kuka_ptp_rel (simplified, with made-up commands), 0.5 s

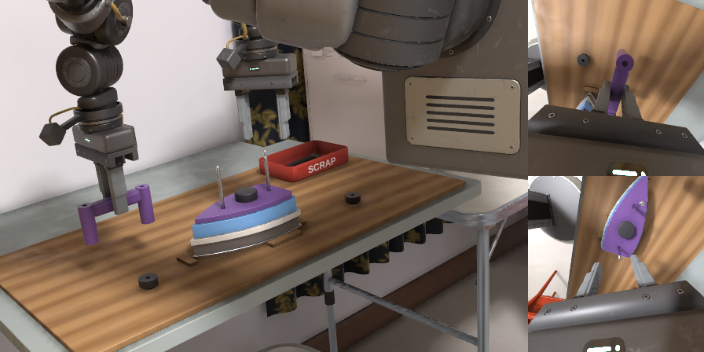R joints 113 3 -111 105 -66 17 81, 463 -25 961, 1 0 -100, 93 36 1, 52. L joints 107 20 -125 88 -62 17 -124, 581 206 899, 0 0 -100, 98 -20 0, 20. Torso joints 701. Base. Camera -222 796 1237, 62 -72 -31, -78 -62 -10

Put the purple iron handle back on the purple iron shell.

R: PTP_REL {A1 1.93, A2 9.15, A3 -7.10, A4 14.65, A5 6.30, A6 -6.86, A7 -49.71}
L: PTP_REL {A1 7.40, A2 -4.99, A3 7.66, A4 7.17, A5 -5.27, A6 4.74, A7 12.20}
L: GRIP(0.2)
